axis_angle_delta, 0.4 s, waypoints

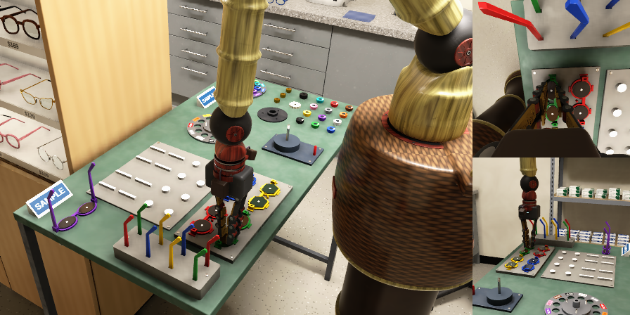R 445 134 28, 0 0 -100, 90 -43 0, 17. Base. Camera 378 920 754, 6 -83 -55, -100 -9 3

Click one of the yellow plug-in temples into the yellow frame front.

position: 0.6 0.2 10.3; rotation: 0.04 -0.04 -1.00 24.9
base: 0.0 0.0 0.0
